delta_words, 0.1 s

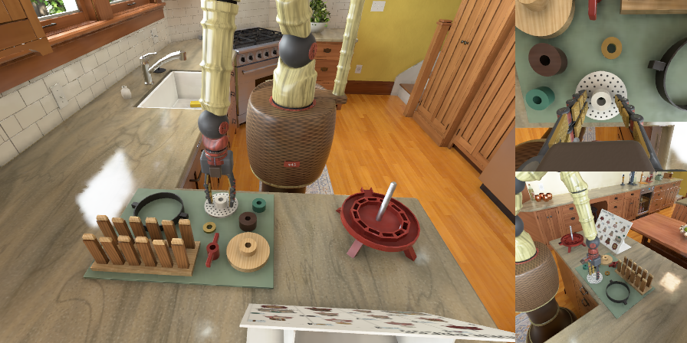R -116 609 631, 0 100 0, -100 0 2, 58. Base. Camera 653, 1 62 79, 100 -1 0

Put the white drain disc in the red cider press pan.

R away 1 close 31 B500500500
